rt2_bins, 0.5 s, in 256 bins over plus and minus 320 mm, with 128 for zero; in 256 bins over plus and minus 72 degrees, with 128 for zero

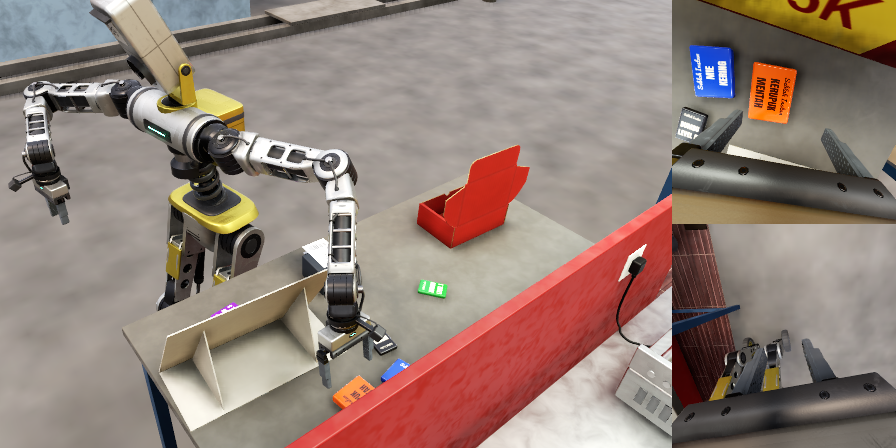R 329 -235 139, 0 0 -100, 1 -100 0, 50. L 180 730 129, 2 16 -99, 99 -14 0, 110. Base. Camera 839 1229 1117, -62 -52 -59, -66 75 3

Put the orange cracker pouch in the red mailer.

0 128 128 128 128 128 128 140 118 132 118 128 128 133 0 128 128 128
